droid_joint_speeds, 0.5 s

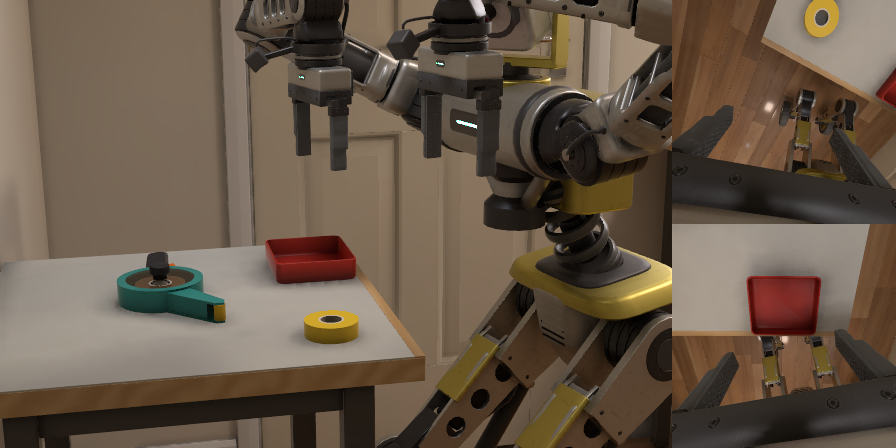R joints 118 19 -85 101 -61 98 -94, 342 -16 164, 0 0 -100, 0 -100 0, 110. L joints -8 122 42 118 -46 99 -134, 296 275 205, 0 0 -100, 0 -100 0, 110. Torso joints 235. Base. Camera 930 1351 445, -39 -88 -25, -91 41 -2

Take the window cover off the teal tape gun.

[-0.01, 0.00, 0.00, -0.01, 0.00, 0.00, -0.01, 0.00, -0.02, 0.01, 0.00, -0.01, 0.00, -0.01, 0.00, 0.00, 0.000, 0.029, 0.002, 0.059]
